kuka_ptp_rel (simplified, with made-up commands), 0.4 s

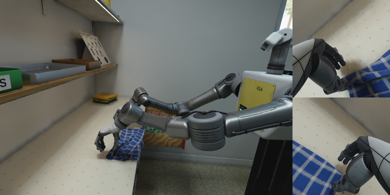R joints 41 27 -22 85 22 -80 31, 777 -265 852, 0 0 -100, 100 -3 0, 54, tips 13 16 134, 25 86 136, 6 86 135, -12 86 132. L joints 74 26 -79 70 48 -57 64, 816 24 851, -1 0 -100, -99 13 1, 36, tips 14 -25 134, 25 -77 135, 6 -77 135, -11 -78 131. Torso joints 683. Base. Camera 681 741 1313, -5 -96 -26, -100 3 7

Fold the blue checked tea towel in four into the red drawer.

R: PTP_REL {A1 -1.36, A2 -0.77, A3 -0.70, A4 -2.03, A5 -1.40, A6 3.71, A7 0.01}
L: PTP_REL {A1 -1.33, A2 -1.63, A3 -1.29, A4 -3.14, A5 -1.33, A6 2.87, A7 0.08}
